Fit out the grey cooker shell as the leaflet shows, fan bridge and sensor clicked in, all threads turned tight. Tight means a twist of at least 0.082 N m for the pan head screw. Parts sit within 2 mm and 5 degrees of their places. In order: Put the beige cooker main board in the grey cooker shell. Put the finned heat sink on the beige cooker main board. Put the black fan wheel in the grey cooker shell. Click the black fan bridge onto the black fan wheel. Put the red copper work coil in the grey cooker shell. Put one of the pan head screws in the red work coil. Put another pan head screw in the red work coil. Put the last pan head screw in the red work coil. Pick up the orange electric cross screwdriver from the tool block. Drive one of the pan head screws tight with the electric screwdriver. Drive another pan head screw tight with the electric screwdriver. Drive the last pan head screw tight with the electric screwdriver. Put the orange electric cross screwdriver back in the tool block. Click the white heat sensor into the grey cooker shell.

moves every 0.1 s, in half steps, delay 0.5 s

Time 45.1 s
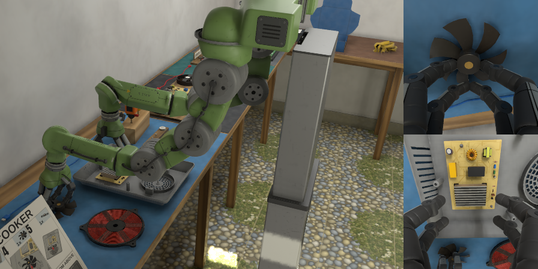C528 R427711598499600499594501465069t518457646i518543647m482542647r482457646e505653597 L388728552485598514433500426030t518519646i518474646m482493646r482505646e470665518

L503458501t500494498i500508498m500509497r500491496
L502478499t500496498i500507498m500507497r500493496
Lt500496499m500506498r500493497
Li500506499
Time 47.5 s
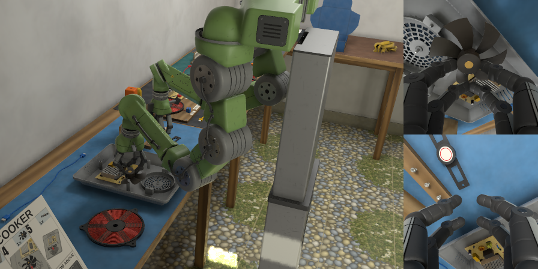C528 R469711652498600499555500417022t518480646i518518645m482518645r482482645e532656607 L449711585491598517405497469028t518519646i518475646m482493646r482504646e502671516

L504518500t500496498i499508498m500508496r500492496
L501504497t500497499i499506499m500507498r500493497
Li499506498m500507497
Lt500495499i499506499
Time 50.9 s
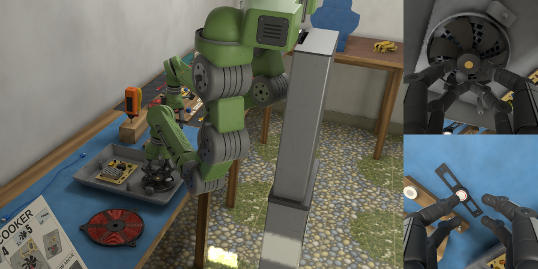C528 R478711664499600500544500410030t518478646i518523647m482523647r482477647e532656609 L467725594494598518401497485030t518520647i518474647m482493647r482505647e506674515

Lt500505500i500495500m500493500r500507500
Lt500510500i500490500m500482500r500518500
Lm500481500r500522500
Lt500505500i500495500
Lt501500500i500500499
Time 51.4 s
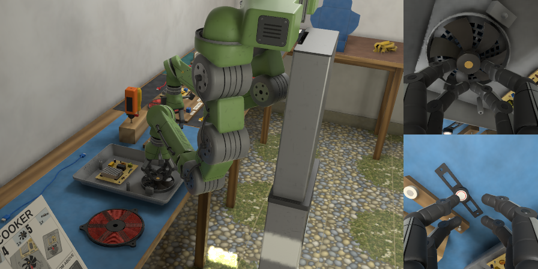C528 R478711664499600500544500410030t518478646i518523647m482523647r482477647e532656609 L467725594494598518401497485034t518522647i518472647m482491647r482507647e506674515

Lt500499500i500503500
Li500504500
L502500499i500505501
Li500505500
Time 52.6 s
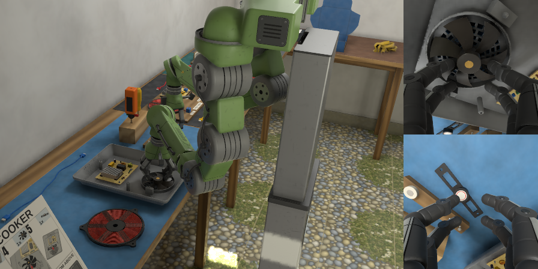C528 R478711664499600500544500410030t518478646i518523647m482523647r482477647e532656609 L467724594494598518401497485045t518531647i518469647m482470647r482530647e506674515

L502480499
hold
hold
R498498501500488500500
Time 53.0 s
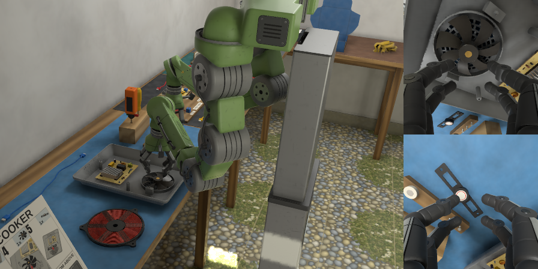C528 R478711664499600500544500410030t518478646i518523647m482523647r482477647e532656609 L467714594494598518401497485045t518531647i518469647m482470647r482530647e505672517

R496498505502474499500
R495498507502462499500
R493498508500456500500
R492498511500454500500
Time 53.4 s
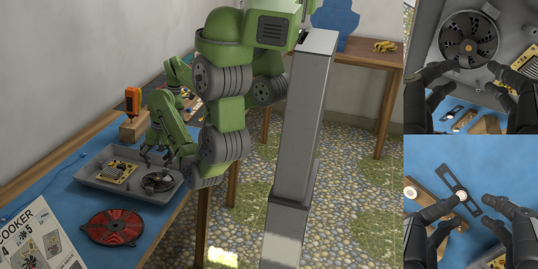C528 R478711664499600500544500410030t518478646i518523647m482523647r482477647e532656609 L467711594494598518401497485045t518531647i518470647m482470647r482530647e505671517

R492498511500452500500
R491502509501456502500
R495508507503466501500
R499520503502482499500
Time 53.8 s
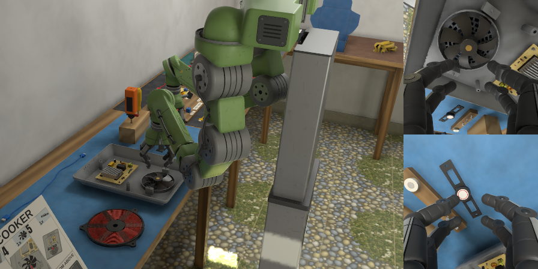C528 R477711665500600500562500421030t518478646i518523647m482523647r482477647e530655611 L467711594494598518401497485045t518531647i518470647m482470647r482530647e505671517

R500524500500492500500
R501516497
R501504497
hold
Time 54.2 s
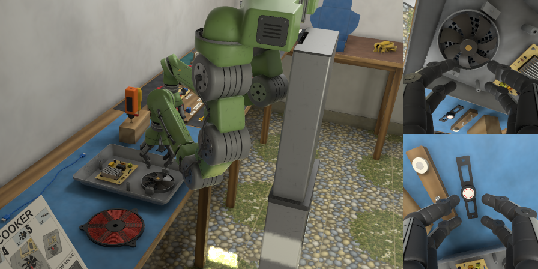C528 R475712668500600500584500446030t518478646i518523647m482523647r482477647e529654613 L467711594494598518401497485045t518531647i518470647m482470647r482530647e505671517

hold
R501518497
R501538497
R499552498
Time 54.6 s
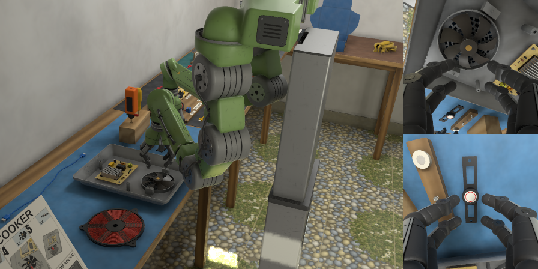C528 R474716668500600500587500451030t518478646i518523647m482523647r482477647e528655613 L467711594494598518401497485045t518531647i518470647m482470647r482530647e505671517

R500554500
R502546499
R502532499
R503516496
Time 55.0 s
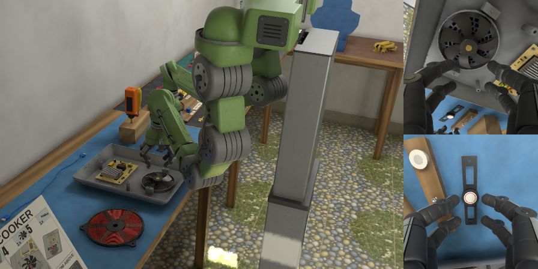C528 R474720668500600500587500451030t518478646i518523647m482523647r482477647e528657613 L467711594494598518401497485045t518531647i518470647m482470647r482530647e505671517

hold
hold
R501498497500502500500
Rt500502500i500497500m500496500r500503500
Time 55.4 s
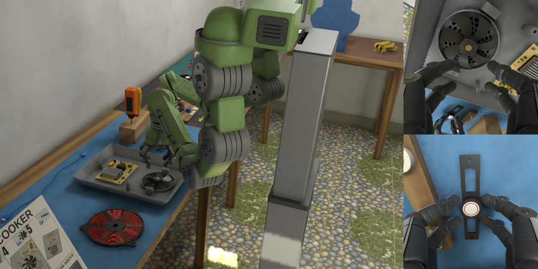C528 R474730668500600500587500451030t518478646i518523647m482523647r482477647e528660614 L467711595494598518401497485045t518531647i518470647m482470647r482530647e505671517

Rt500508500i500491500m500494500r500505500
Rt500510500i500494500r500506500
Rt500505500i500494500m500494500r500506500
Rt500499500i500499500m500494500r500506500
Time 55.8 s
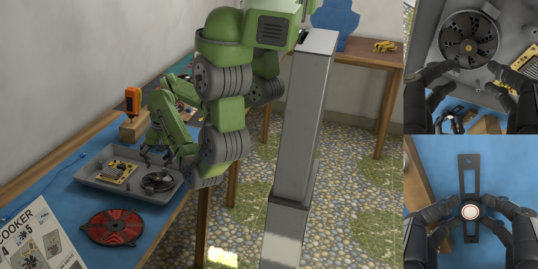C528 R474731668500600500587500450030t518478646i518523647m482523647r482477647e528660614 L467711594494598518401497485045t518531647i518470647m482470647r482530647e505671517

Rt500505498i500491497m500492497r500507497
Rt500516493i500478490m500478490r500521490
Rt500523489i500469483m500469483r500530483
Rt500519491i500473486m500473486r500527486
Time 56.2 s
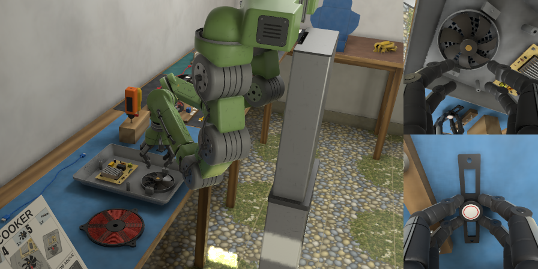C528 R474731668500600500587500450017t518484647i518518647m482518647r482483647e528660614 L467711594494598518401497485045t518531647i518470647m482470647r482530647e505671517

Ri500472486
Rt499519491i500471485m500471485r500529485
Rt499518491i500472486m500473486r500527486
hold
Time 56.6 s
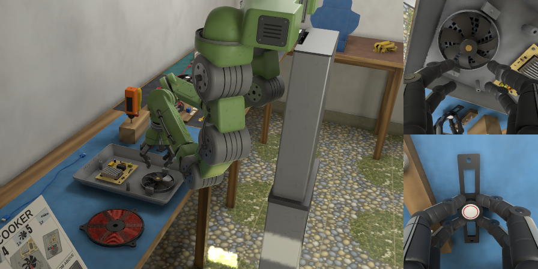C528 R474731668500600500587500450012t519487646i518515646m482515646r482485646e528660614 L467711594494598518401497485045t518531647i518470647m482470647r482530647e505671517

hold
R502496499
R501482497
R499464498
R500444500
R502434499
R501440497t500519491i500471485m500471485r500529485
R501454497t500522489i500467482m500468482r500532482
R501474497t500520490i500469483m500469483r500531484
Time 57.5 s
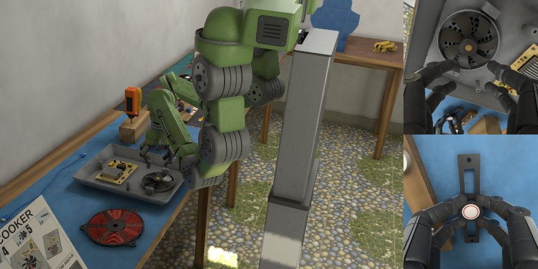C528 R474727668500600500587500450012t519487646i518515646m482515646r482485646e528659613 L467711595494598518401497485045t518531647i518470647m482470647r482530647e505671517

Rt499518492i500472486m500473486r500527487
hold
Rr500527486
Lm500499500
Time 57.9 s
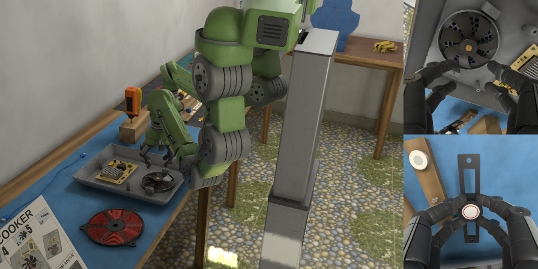C528 R474715668500600500587500450012t519487646i518515646m482515646r482485646e528656613 L467711594494598518401497485045t518531647i518470647m482470647r482530647e505671517

Lt500511502i500489502m500489502r500511502
Lt500535500i500465500m500464500r500535500
Lt500557490i500442490m500442490r500558490
Lt500558480i500440481m500440481r500560481
Li500458480m500458480r500542480
Lt500518487i500479487r500521486
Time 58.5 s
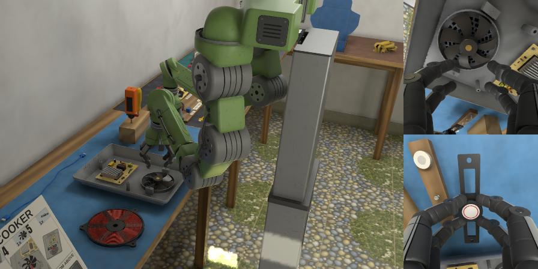C528 R474714668500600500587500450012t519487646i518515646m482515646r482485646e528655613 L467711594494598518401497485045t518531647i518469647m482470647r482530647e505671517

Lt500507493
Lt500505494
Lt500500498
L501498497t500499500i500501500m500501500r500499500
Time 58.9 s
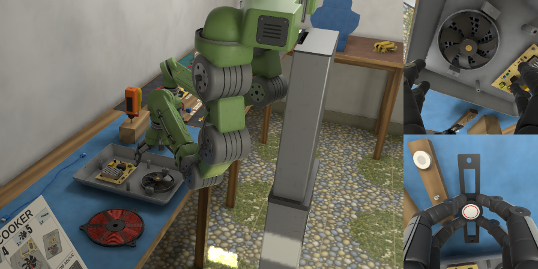C528 R474714668500600500587500450012t519487646i518515646m482515646r482485646e528655613 L467711594494598518401497485126t518591636i518410638m482411638r482589638e505671517

R499498480500498500500 L486498491500498500500t500498501i500503502m500503502r500497502
R498498454 L466498482500492500500i500502501m500499500r500501500
R497498425500496500500 L443500473500484500500m500498499r500502499
R493496406500494500500 L428500466500480500500m500499499
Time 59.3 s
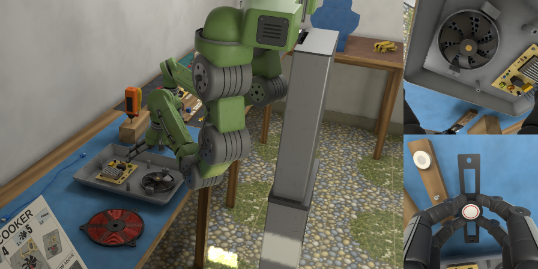C528 R474714668500600500587500450012t519487646i518515646m482515646r482485646e528655613 L467711594494598518401497485126t518601627i518397629m482399630r482600630e505671517

R493498393500494500500t500518491i500471485m500472485r500528486 L412498458500476500500
R492498387500494500500t500521489i500468482m500468482r500531483e537498458 L400498456500474500500e484500504
R492500382499494498500t499524487i500464479m500465479r500535480 L394500454498474501500e461494512
R492500382497492499500t499525486i500462477m500463477r500537478 L394498454498472501500e456490514
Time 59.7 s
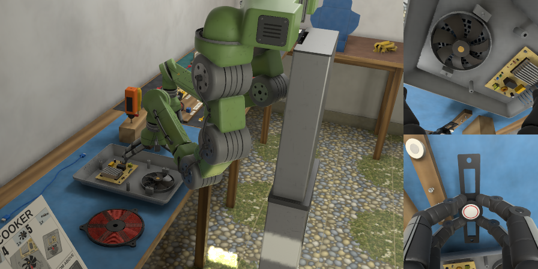C528 R474714660500600500588500452012t519487646i518515646m482515646r482485646e531656608 L460711592494598517402497479126t518599628i518400630m482399630r482600630e503671518

R492500382497492499500 L395498456499472503500e452490512
R492498382497494499500 L395498456499472503500e451488510
R492500382497494499500 L401498457499474503500e448484509
R493500384498494501500 L411498461499476503500
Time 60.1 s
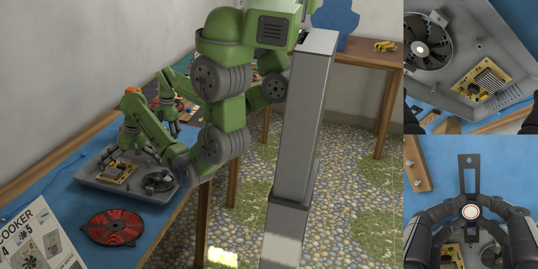C528 R472714636501600501590500456012t519487646i518515646m482515646r482485646e539656599 L439711582491598516408498462126t518599628i518400630m482401631r482600630e496670519

R494500395498494501500 L429500468501480502500
R494498408497494499500 L447498476501486502500
R497506434 L467498485499492503500
R498518462 L488498495498496501500
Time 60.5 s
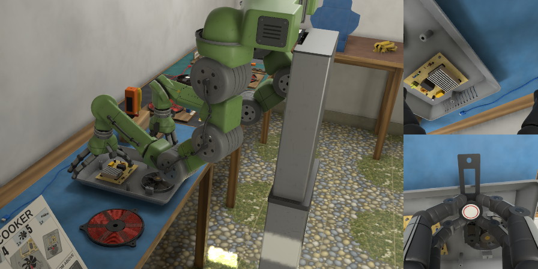C528 R470714611501600500592499461012t519487646i518515646m482515646r482485646e545657596 L416711573488598514417498444126t518599628i518400630m482401631r482600630e486667522

R501516484i500463477r500536478
Rt500519491i500471485m500471485r500528485
R502500499t500518491i500472486m500473486r500527486
R500500500498500501500
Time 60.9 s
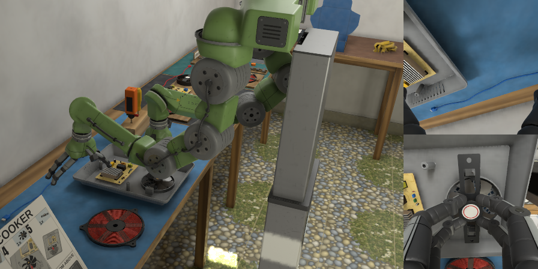C528 R469715592502600501593499464012t519487646i518515646m482515646r482485646e544659596 L404711568486598512424498435126t518599628i518400630m482401631r482600630e478665523

hold
hold
R502498499
hold
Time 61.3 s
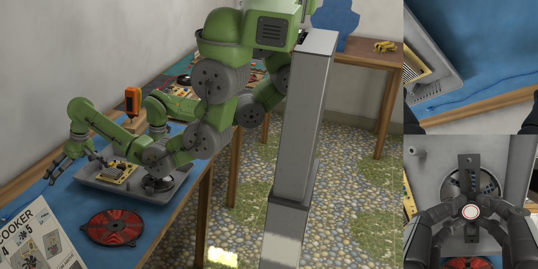C528 R469717590502600500593498464012t519487646i518515646m482515646r482485646e544660596 L404711568486598512425497434126t518599628i518400630m482401631r482600630e478665523

L503498501
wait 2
R503506501500498500500
R503512501
R503514501
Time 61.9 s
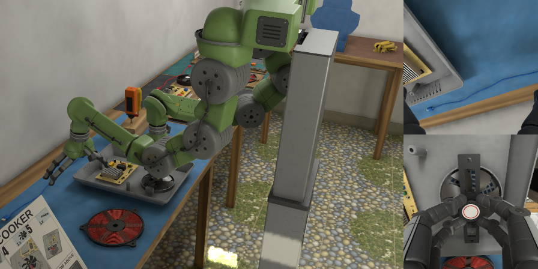C528 R468717590501600499593498464012t519487646i518515646m482515646r482485646e544660596 L404711568486598512425497434126t518599628i518400630m482401631r482600630e478665523

R503512501501500502500
hold
hold
hold
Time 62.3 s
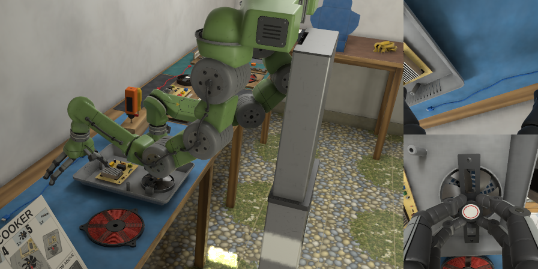C528 R469718590502600499594498465012t519487646i518515646m482515646r482485646e544660596 L404711568486598512425497434126t518599628i518400630m482401631r482600630e478665523

R502504499
R502510499
R502510499
R502508499
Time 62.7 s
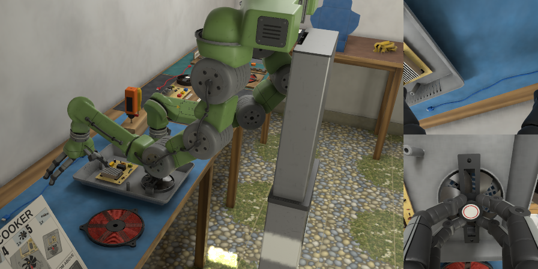C528 R469720590501600499594499465012t519487646i518515646m482515646r482485646e545661596 L404711568486598512425497434126t518599628i518400630m482401631r482600630e478665523

R502506499
Rt499519490i500470484m500471484r500529485
Rt499521488i500467481m500468481r500532482
Rt499524487i500464479m500464479r500535479
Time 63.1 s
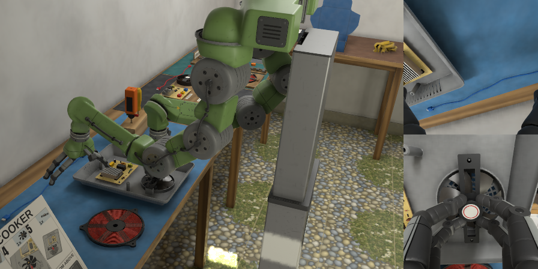C528 R469722590501600499594499465012t519487646i518515646m482515646r482485646e545661596 L404711568486598512425497434126t518599628i518400630m482401631r482600630e478665523

Rt499526485i500461476m500462476r500538476
R502510499t499527484i500460474m500461474r500539475
R502516499
R503524501
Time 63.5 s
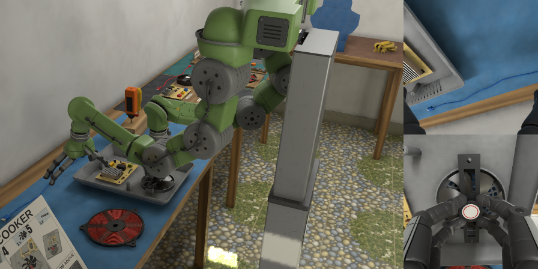C528 R469722590501600499594499465012t519487646i518515646m482515646r482485646e545662596 L404711568486598512425497434126t518599628i518400630m482401631r482600630e478665523

R503530501m500460474 L500500500
Ri500459473m500459473r500540474
R502528499t499528483i500458472m500458472r500541473
Rt499529482i500457471m500458471r500542472
hold
Rm500457471
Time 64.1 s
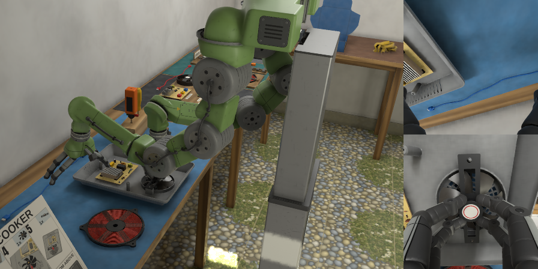C528 R469722590500600499594499465012t519488646i518516646m482516646r482485646e544662596 L404711568486598512425497434126t518599628i518400630m482401631r482600630e478664523

R502520499r500542471
R502510499
R502502499
R502494499500500500500
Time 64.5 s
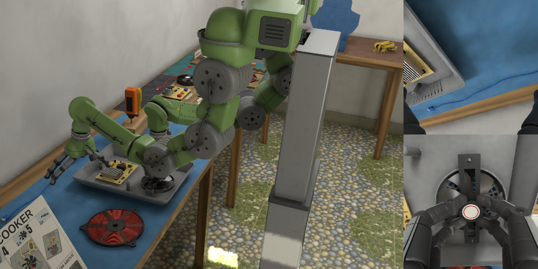C528 R469722590501600499594499465012t519488645i518516646m482516646r482485646e544662596 L404711568486598512425497434126t518599628i518400630m482401631r482600630e478665523

R504492498
hold
Ri500458471m500458471r500541472
hold
hold
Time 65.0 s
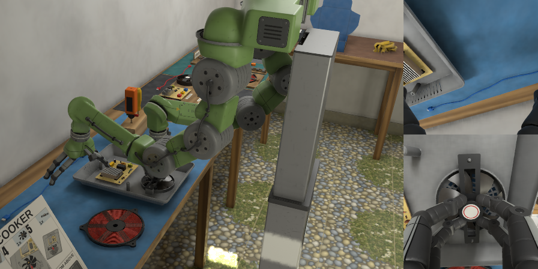C528 R469722590502600499594498465012t519488646i518515646m482516646r482485646e545662596 L404711568486598512425497434126t518599628i518400630m482401631r482600630e478665523

R500500500t499528483i500458472m500459472r500541473
R500502500t500521488i500466480m500467480r500533481
Rt500505497i500487494m500487494r500513494
Rt500492501i500504500m500504500r500495500 L502500499
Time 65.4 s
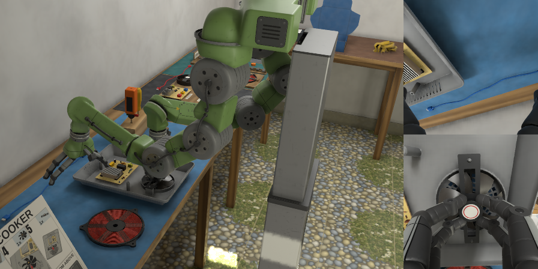C528 R469722590502600499594498465012t519488646i518515646m482515646r482485646e545662596 L404711568486598512425497434126t518599628i518400630m482401631r482600630e478665523

Rt499489501i500508500m500508500r500492500
R500496500t499488501i500509500m500509500r500490500
R502486499t499493501i500508500m500508500r500493501
R504474498t500499500i500503500m500503500r500498500
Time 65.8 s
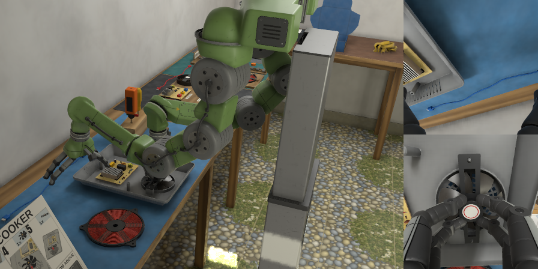C528 R469722590502600499594498465012t519488645i518516646m482516647r482485646e545662596 L404711568486598512425497434126t518599628i518400630m482401631r482600630e478665523

R504462498i500500501m500499500
R502456499i500498500m500498500r500501500
R502462499
R502472499
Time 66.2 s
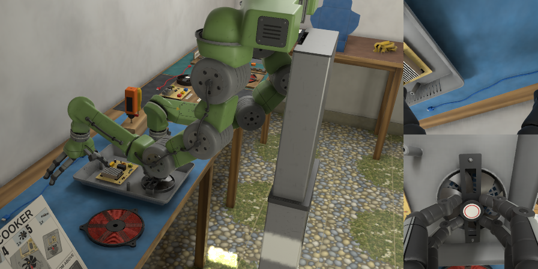C528 R469722590501600499594499465030t518476646i518522646m482523646r482477646e545661596 L404711568486598512425497434126t518599628i518400630m482401631r482600630e478665523

R502484499
hold
hold
hold
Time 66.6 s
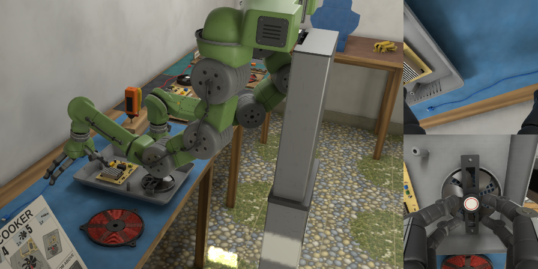C528 R469713590501600499594499465031t518477646i518524647m482523646r482477646e545659596 L404711568486598512425497434126t518599628i518400630m482401631r482600630e478665523

hold
hold
R503500501
hold
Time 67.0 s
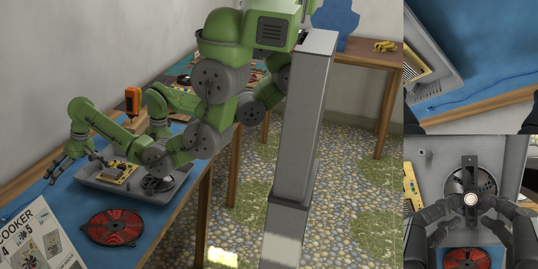C528 R469711590501600499594499465030t518477646i518523646m482523646r482477646e544658596 L404711568486598512425497434126t518599628i518400630m482401631r482600630e478665523

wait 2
L519498481499502498500
L539498459496504497500
R502498499 L558498438495506496500
L567498426494508492500
L574500418491510491500
L580500415491510491500
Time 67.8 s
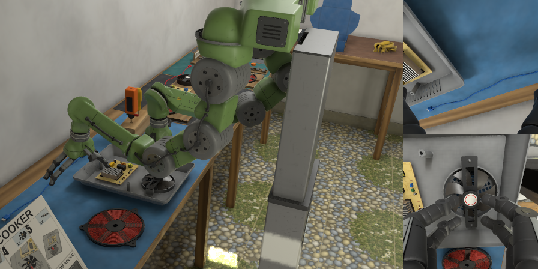C528 R469711590501600499594499465030t518477646i518523646m482523646r482477646e545658596 L405711566487598511424497435126t518599628i518400630m482401631r482600630e479665522

L581500414491510491500
L578500416491510491500
L569500425491508491500
L558502438494506492500
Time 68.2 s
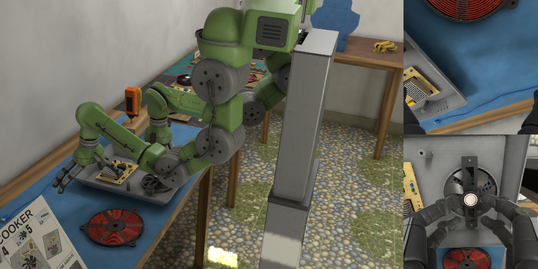C528 R469711590501600499594499465030t518477646i518523646m482523646r482477646e544658596 L419711552491599508420498439126t518599628i518400630m482401631r482600630e491668514

L539512459494504494500
L521520480
L509516491
hold
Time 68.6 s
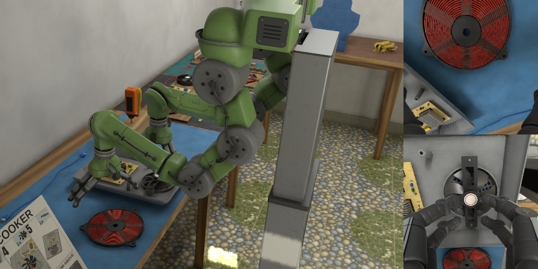C528 R469711590501600499594499465030t518477646i518523646m482523646r482477646e544658596 L435711534497600503416499445126t518599628i518400630m482401631r482600630e506669506

hold
L501498502500502500500
hold
hold
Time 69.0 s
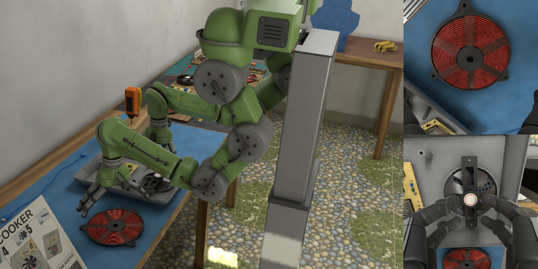C528 R469711590501600499594499465030t518477646i518523646m482523646r482477646e544658596 L440714528499600501415500447126t518599628i518400630m482401631r482600630e512669503

L503524501
L503552501
L503570501
L503574501498500501500
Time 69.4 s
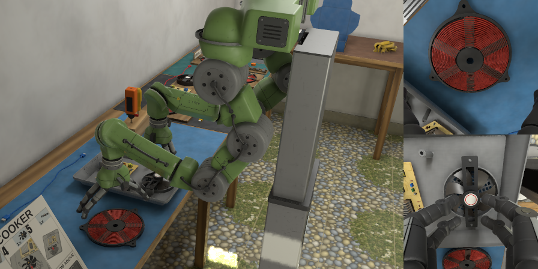C528 R469711590501600499594499465030t518477646i518523646m482523646r482477646e544658596 L440714528500600501415500447126t518599628i518400630m482401631r482600630e511669504

L503564501
L503546501500500500500
L502522499
L502506499
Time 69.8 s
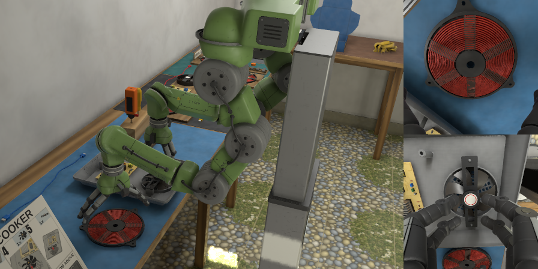C528 R469711590501600499594499465030t518477646i518523646m482523646r482477646e544658596 L441723529500600500415500447126t518599628i518400630m482401631r482600630e512672503

hold
hold
Lt500497503i500503502m500503502r500498501
Lt500491508i500509506m500509506r500492505
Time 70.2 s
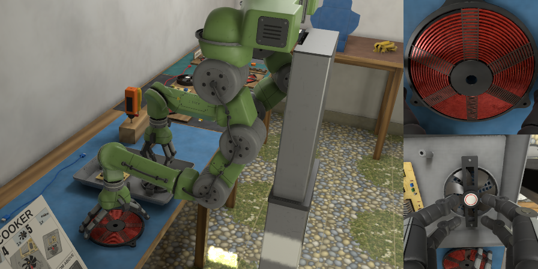C528 R469711590501600499594499465030t518477646i518523646m482523646r482477646e544658596 L441734529501600500415500447126t518599628i518400630m482401631r482600630e513674503

L501498497t500495505i500501501m500501501r500498502
Lt500494504i500509506m500510506r500492506
L502500499t500487506i500523511m500523511r500479511
Lt500476510i500539515m500540515r500462515
Lt500475510i500540514m500541514r500461514
Li500538514
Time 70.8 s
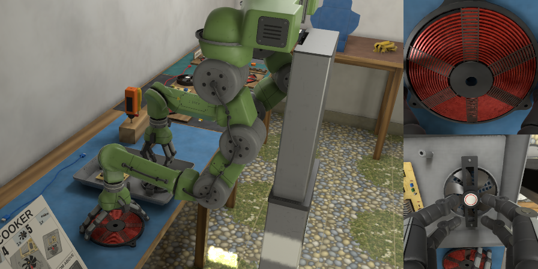C528 R469711590501600499594499465030t518477646i518523646m482523646r482477646e544658596 L441734529500600500415500447126t518594633i518405633m482405634r482596633e513674503

hold
Lt500476510
hold
hold
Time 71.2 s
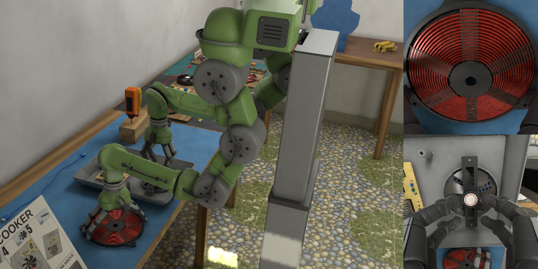C528 R469711590501600499594499465030t518477646i518523646m482523646r482477646e544658596 L441733528500600500415500448126t518591635i518409636m482409635r482592636e513674503

L502500499
L502486499t499477509i500535513m500537513r500466513
L502466499t499478509i500533513m500535513r500468513
L502444499i500531512m500533512r500470512
L506442499t500476509i500531508m500530508r500470508
L503440501t500508501i500485497m500483497r500513497
L503454501t500518495i500474492m500473492r500524492
L500474500t500524490i500469488m500469488r500530488
